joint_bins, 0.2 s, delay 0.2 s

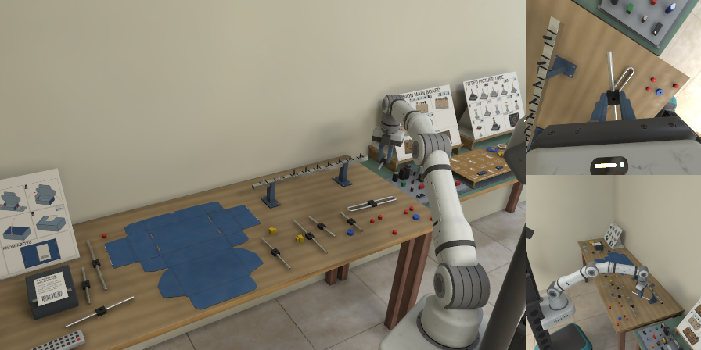R joints 43 50 45 0 84 30, 576 -478 178, 0 1 -100, -96 -29 0, 21. Torso joints 386. Base. Camera -178 1012 1003, 60 -63 -49, -72 -70 2

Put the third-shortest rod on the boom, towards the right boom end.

129 127 129 128 127 128 24 128 150 128 131
